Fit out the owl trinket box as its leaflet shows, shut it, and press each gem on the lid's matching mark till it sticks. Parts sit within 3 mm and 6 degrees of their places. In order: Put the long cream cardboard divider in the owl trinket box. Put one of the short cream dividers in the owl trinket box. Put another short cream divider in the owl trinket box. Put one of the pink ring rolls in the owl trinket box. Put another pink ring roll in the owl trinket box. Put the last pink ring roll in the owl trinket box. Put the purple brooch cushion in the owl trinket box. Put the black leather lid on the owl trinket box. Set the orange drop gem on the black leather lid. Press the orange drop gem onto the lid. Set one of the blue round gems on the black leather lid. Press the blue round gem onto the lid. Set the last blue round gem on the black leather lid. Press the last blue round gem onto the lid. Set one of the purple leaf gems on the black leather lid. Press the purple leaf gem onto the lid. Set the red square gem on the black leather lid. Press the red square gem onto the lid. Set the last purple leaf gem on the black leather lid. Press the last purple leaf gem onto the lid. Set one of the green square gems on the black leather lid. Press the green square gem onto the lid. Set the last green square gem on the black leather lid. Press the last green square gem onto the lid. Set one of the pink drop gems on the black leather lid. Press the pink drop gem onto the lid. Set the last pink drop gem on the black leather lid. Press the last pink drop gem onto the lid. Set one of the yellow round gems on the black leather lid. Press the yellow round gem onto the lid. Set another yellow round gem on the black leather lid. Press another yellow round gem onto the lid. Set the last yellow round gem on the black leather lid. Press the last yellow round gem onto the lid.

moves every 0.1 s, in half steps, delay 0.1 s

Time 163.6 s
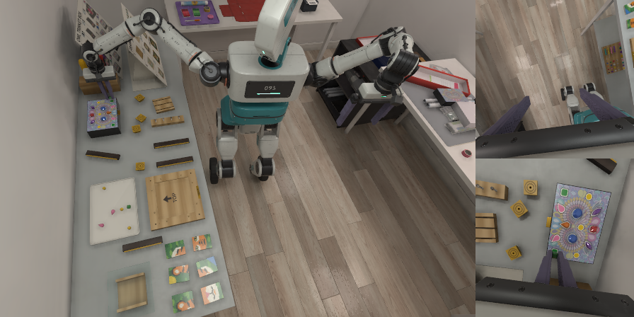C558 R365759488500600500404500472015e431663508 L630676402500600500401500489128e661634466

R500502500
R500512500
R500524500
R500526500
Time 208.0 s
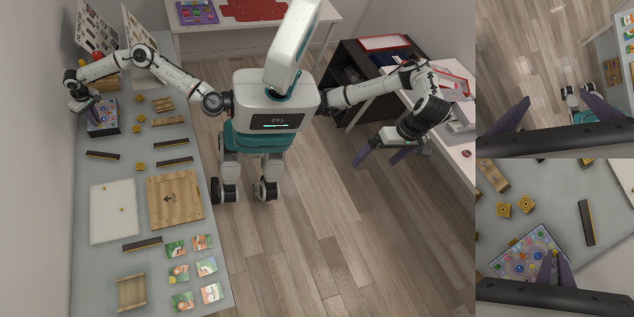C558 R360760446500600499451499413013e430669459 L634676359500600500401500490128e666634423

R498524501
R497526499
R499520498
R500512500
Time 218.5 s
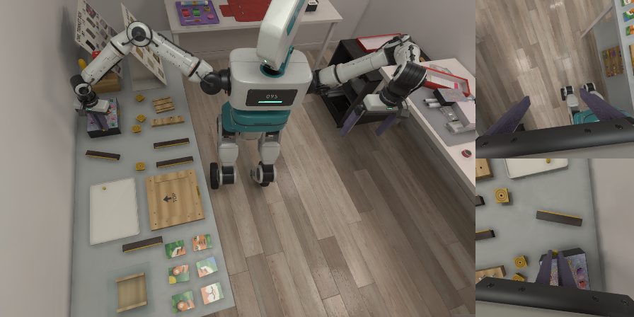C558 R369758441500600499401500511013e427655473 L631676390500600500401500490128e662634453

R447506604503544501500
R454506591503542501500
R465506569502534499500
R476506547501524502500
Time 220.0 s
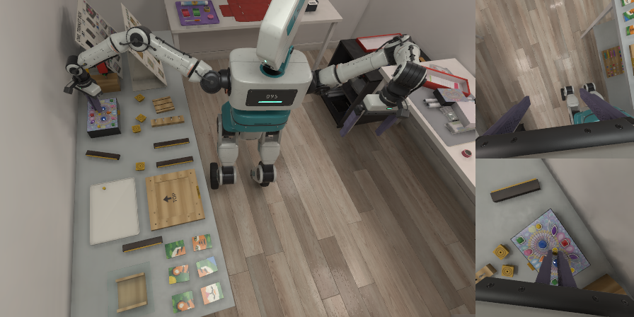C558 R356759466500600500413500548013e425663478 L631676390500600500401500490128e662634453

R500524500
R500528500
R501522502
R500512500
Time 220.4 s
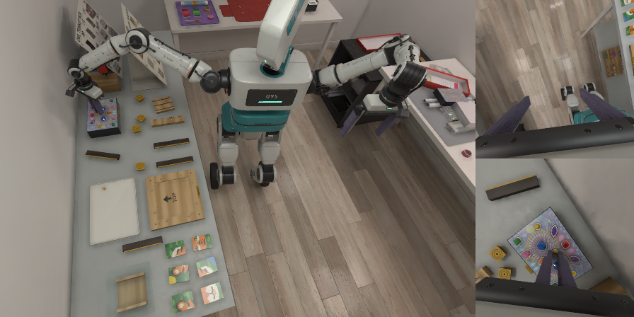C558 R356764466500600500413500549013e424665477 L631676390500600500401500490128e662634453

hold
hold
hold
R500500500500502500503
hold
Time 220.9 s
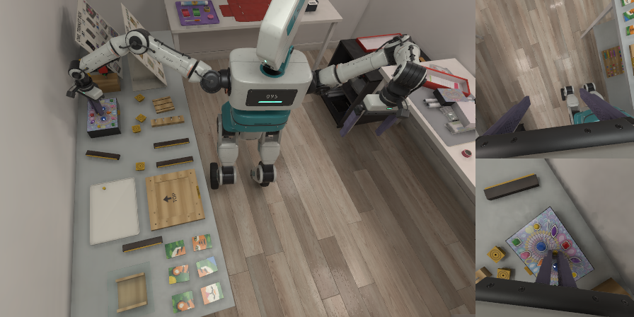C558 R356765466500600500413500549013e423665477 L631676390500600500401500490128e662634453

R500494500
R500484500
R498480501
R491486500
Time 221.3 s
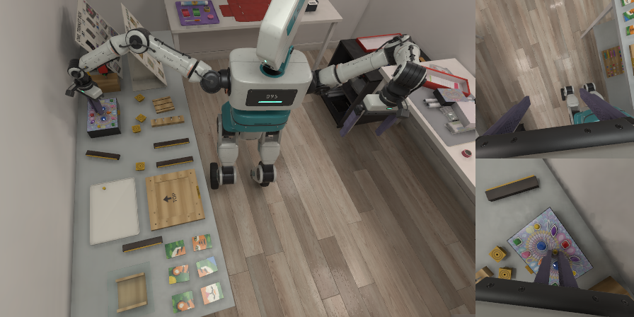C558 R356763466500600500413500549016e424665477 L631676390500600500401500490128e662634453

R485496501
R483502502
R488504502
R494508501
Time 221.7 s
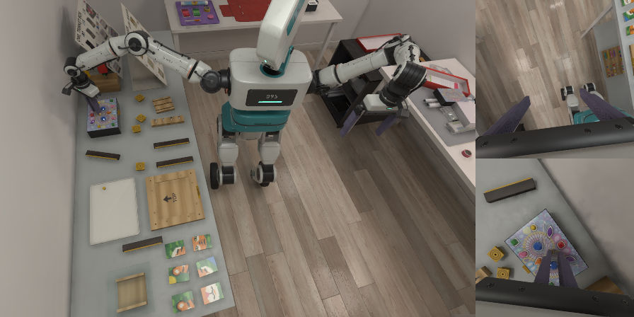C558 R353762467500600500413500549016e423667476 L631676390500600500401500490128e662634453

R498512501
R500514500
R500512500
hold
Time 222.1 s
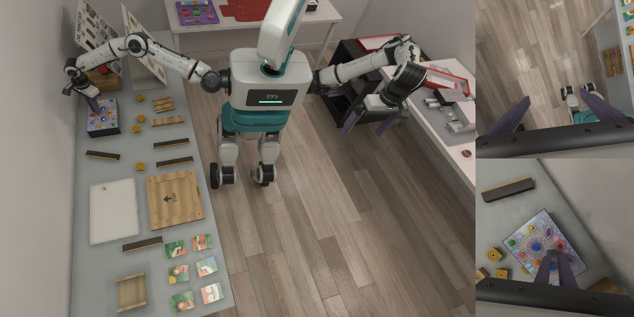C558 R353763467500600499413500549017e422668476 L631676390500600500401500490128e662634453

hold
R500484500
R501462493502496499500
R510460460501488502500
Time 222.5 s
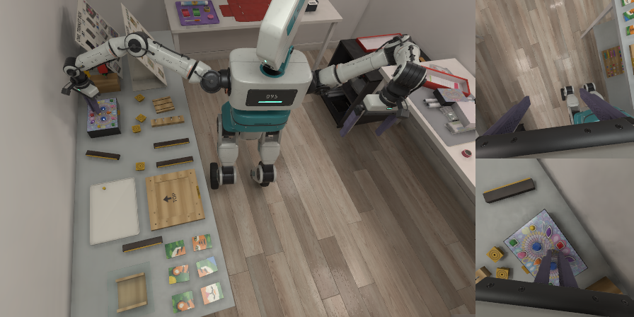C558 R353761467500600500413500549016e422668476 L631676390500600500401500490128e662634453

R525478420498480501500
R531494397500474500500
R531504390500470500500
R532508387500470500500
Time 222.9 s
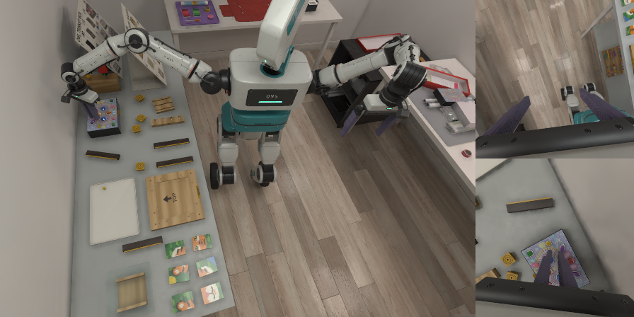C558 R358757449500600500406500534016e424661472 L631676390500600500401500490128e662634453

R532506387500470500500
R534506386499468498500
R534508386497468499500
R532508387498470501500
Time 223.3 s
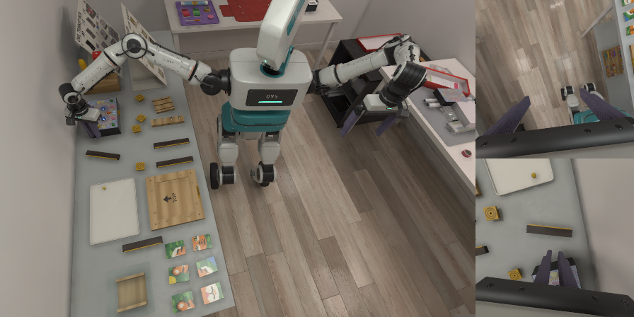C558 R365758424500600500401500510016e423661464 L631676390500600500401500490128e662634453

R532506387500470500500
R532506387499468498500
R531508390499470498500e484560458
R527506403498474501500e484572470
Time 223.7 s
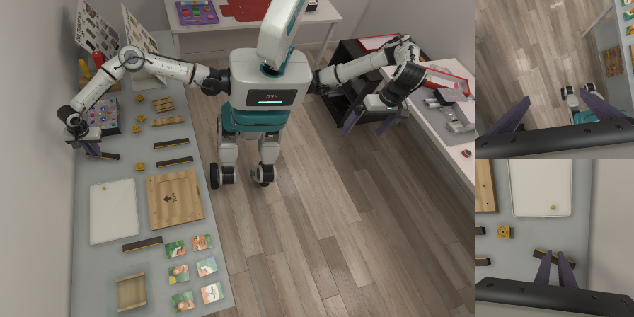C558 R373760399500600501401500487016e420668453 L631676390500600500401500490128e662634453

R522504420498478501500e487584475
R518504429498480501500e489606472
R516516432498482501500
R516532432498484501500
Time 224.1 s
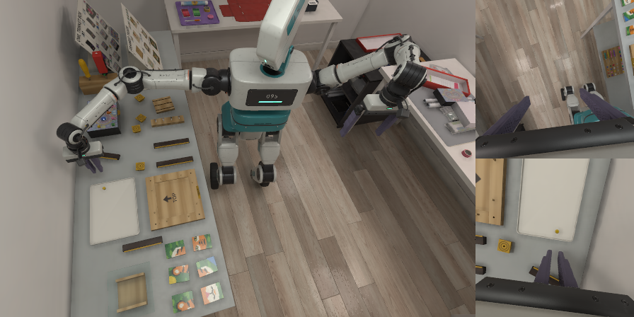C558 R378761382500600500405500470016e417687447 L631676390500600500401500490128e662634453

R513540452500488500500
R506540478
R500528496
hold
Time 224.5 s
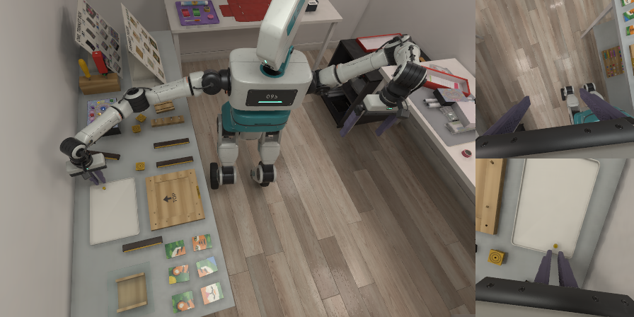C558 R380770374500600500407501464016e420704437 L631676390500600500401500490128e662634453

hold
hold
R503516489500502500507
R506532481500506500500
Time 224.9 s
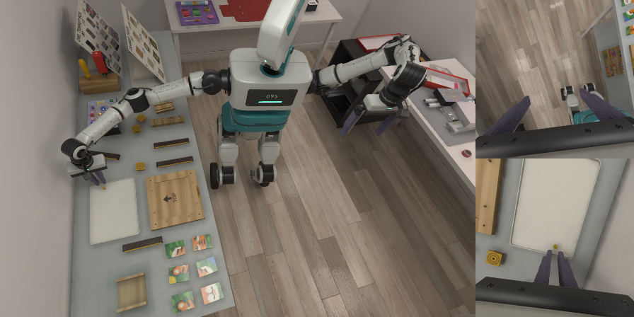C558 R380770374500600500407500464016e420704437 L631676390500600500401500490128e662634453

R507540483
R502534492
R501520497
R500508500
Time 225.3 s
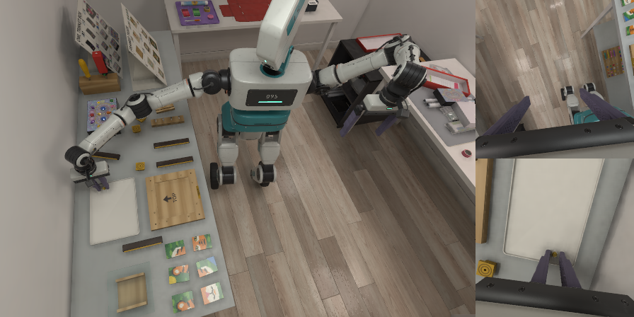C558 R381778371500600500406500466023e422709433 L631676390500600500401500490128e662634453

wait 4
R500500500500500500487
hold
hold
hold
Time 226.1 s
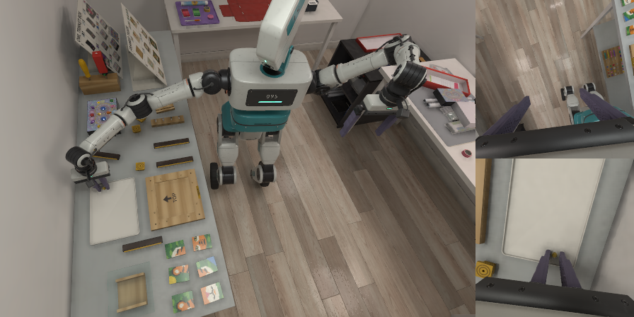C558 R381778371500600500406500466023e422709433 L631676390500600500401500490128e662634453

hold
hold
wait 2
R500476500
R499448503
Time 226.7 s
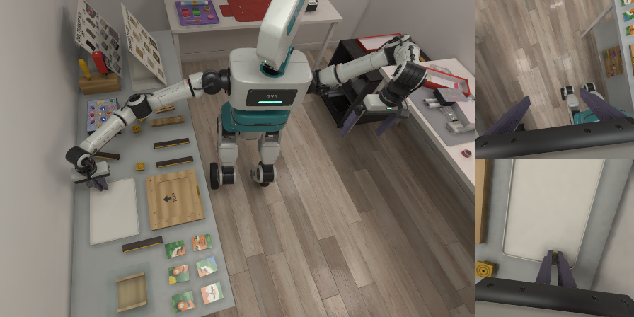C558 R381778371500600500406500466013e422709433 L631676390500600500401500490128e662634453

R495424516
R490418537500498500500
R484442559500494500500
R482472571500492500500e482380567
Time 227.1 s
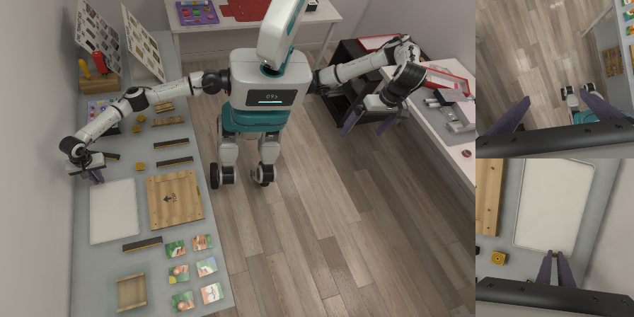C558 R380764375500600500406500466013e419701438 L631676390500600500401500490128e662634453

R484486579499492498500e497364558
R477490596499494498500e512380555
R470492612499494498500
R467492620499492498500
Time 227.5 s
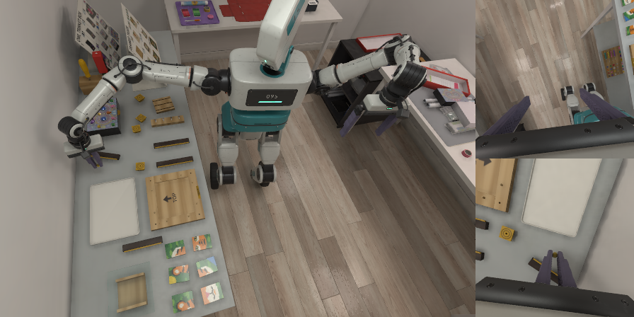C558 R375760392499600500408499460013e418675452 L631676390500600500401500490128e662634453

R470494621502490499500
R469494624502492499500
R469494624502492499500
R468496622502492499500
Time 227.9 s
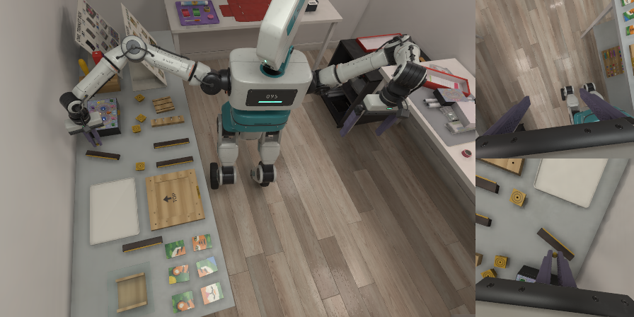C558 R368758419499600499411499454013e422664465 L631676390500600500401500490128e662634453

R468498622502492499500
R465498621502494499500
R465500621501496502500
R465502621
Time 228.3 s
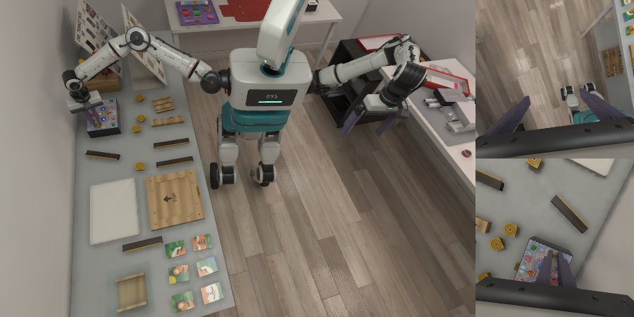C558 R361757446500600499414500450013e424663476 L631676390500600500401500490128e662634453

R464504619502498499500
R467506611
R471510598
R477508576
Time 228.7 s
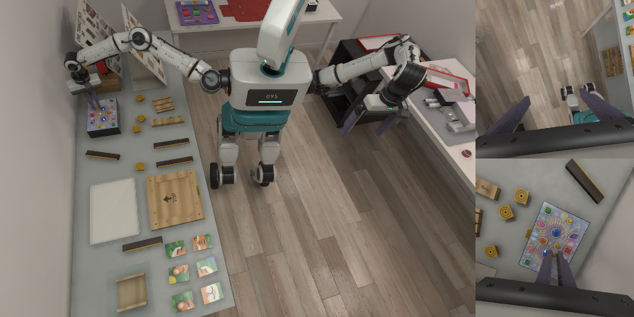C558 R353758472500600499414500448013e424669484 L631676390500600500401500490128e662634453

R482504551503502501500
R489502526
hold
hold
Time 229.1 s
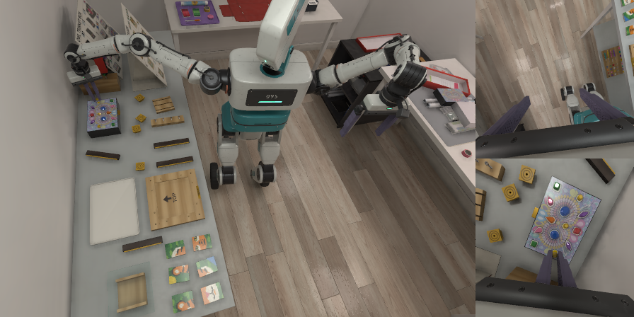C558 R350759484500600500414500449013e423675485 L631676390500600500401500490128e662634453

hold
R498512501
R497526499
R497528499
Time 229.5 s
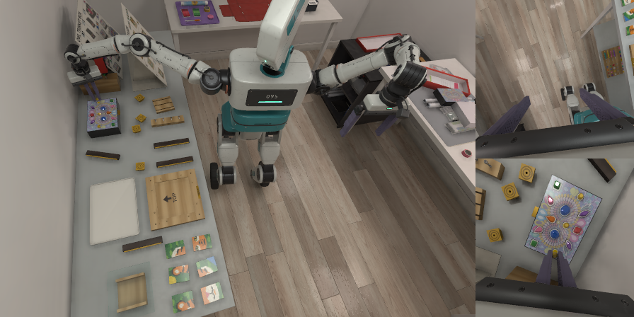C558 R350760484500600500414500449013e423676485 L631676390500600500401500490128e662634453

R500522500
R500512500
hold
hold
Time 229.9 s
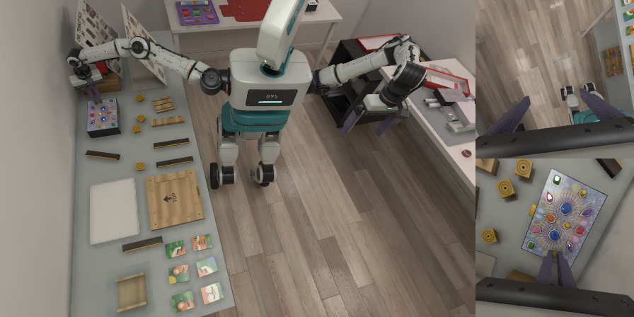C558 R349765484500600500414500449013e422679484 L631676390500600500401500490128e662634453

hold
R500498500500500500507
hold
hold
hold
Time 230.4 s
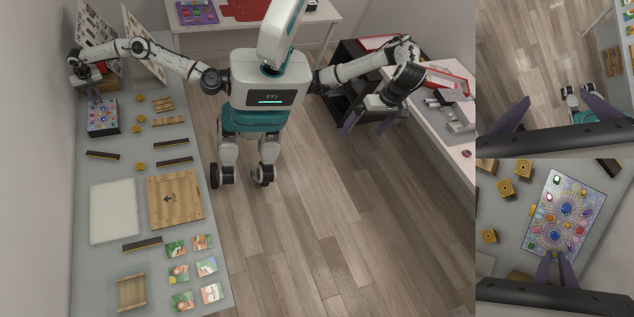C558 R349765484500600500414500449020e422679484 L631676390500600500401500490128e662634453

R500494500
R500484500
R497482499
R493486495
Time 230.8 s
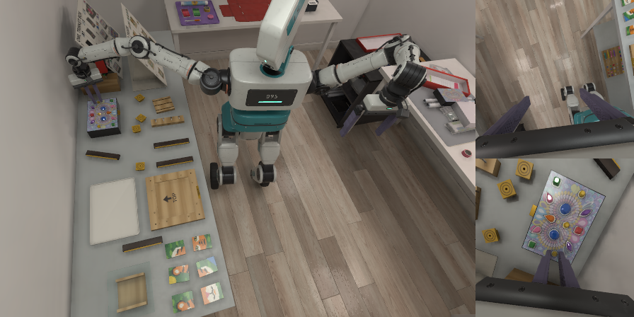C558 R349763484500600500414500449020e422678484 L631676390500600500401500490128e662634453

R486494491
R484502491
R488506491
R494508497
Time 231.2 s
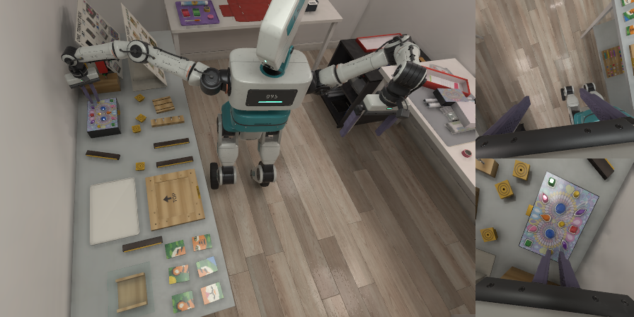C558 R346762482500600500414500449020e421680481 L631676390500600500401500490128e662634453

R499510498
R500512500
R500512500
hold
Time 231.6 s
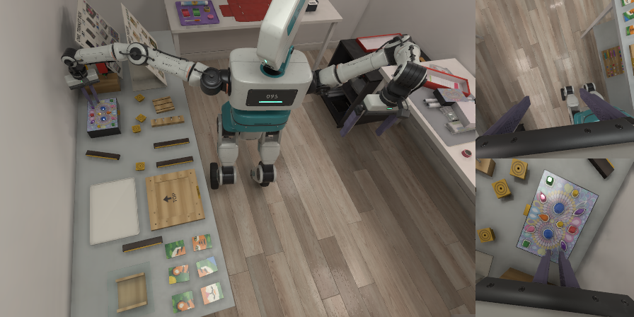C558 R346763482500600500414500449020e420683480 L631676390500600500401500490128e662634453

hold
R500490500
R500468500
R501448502
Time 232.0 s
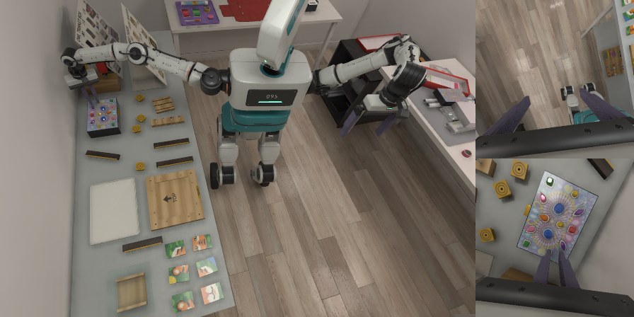C558 R346762482500600500414500449020e420682479 L631676390500600500401500490128e662634453

R504446498
R504468498
hold
hold
